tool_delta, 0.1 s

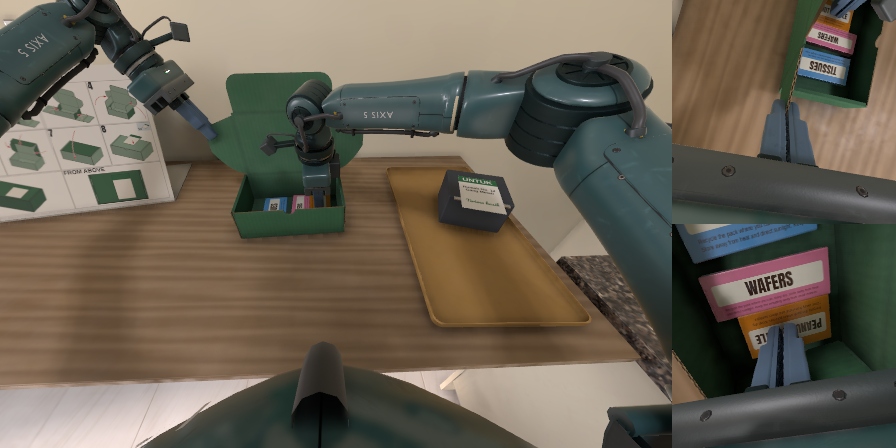R -39 320 422, -1 98 19, -9 -19 98, 3. L -253 188 474, 51 86 6, 11 1 -99, 1. Base. Camera 1260, 0 68 73, 100 0 0

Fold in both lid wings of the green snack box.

R494503452501503501525 L498500503500500500499 B500500500
